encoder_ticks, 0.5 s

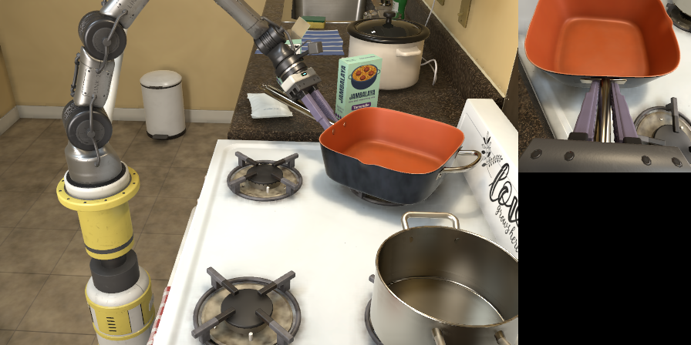R joints -29 18 18 99 -71 48 -63, 508 90 99, 60 -47 -65, -60 -80 3, 17. Camera 431 -945 595, -7 86 -51, 100 8 -1
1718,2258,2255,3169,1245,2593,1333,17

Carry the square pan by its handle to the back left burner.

1723,2248,2264,3178,1227,2573,1358,46
